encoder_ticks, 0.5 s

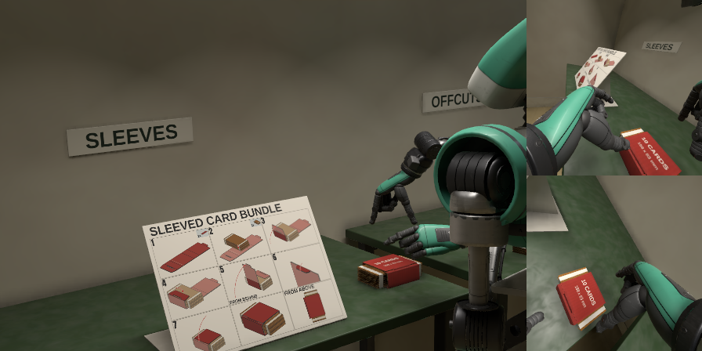R joints 78 43 -71 118 56 -77 46, 479 -53 154, -6 -3 -100, 90 43 -7, 69, tips 15 -11 123, 15 101 125, 6 44 74, -10 40 66, -22 39 59. L joints 4 6 -65 122 -84 -104 123, 369 38 129, 86 1 -51, -17 -94 -31, 56, tips 15 1 125, 15 -96 125, 6 -44 74, -10 -40 66, -21 -39 59. Torso joints 231. Base. Camera -623 1305 634, 75 -63 -20, -65 -76 -4
2940,2543,1237,3389,2687,1169,2570,69,15,-11,123,15,101,125,6,44,74,-10,40,66,-22,39,59,2093,2113,1313,3431,1096,861,3450,56,15,1,125,15,-96,125,6,-44,74,-10,-40,66,-21,-39,59,231,0,0,2048

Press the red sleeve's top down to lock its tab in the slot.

2944,2590,1261,3418,2725,1161,2549,70,15,-13,123,15,105,124,6,44,74,-10,40,66,-21,39,59,2091,2124,1316,3478,1087,857,3413,71,15,12,123,15,-106,123,6,-44,74,-10,-40,65,-21,-39,59,231,0,0,2048
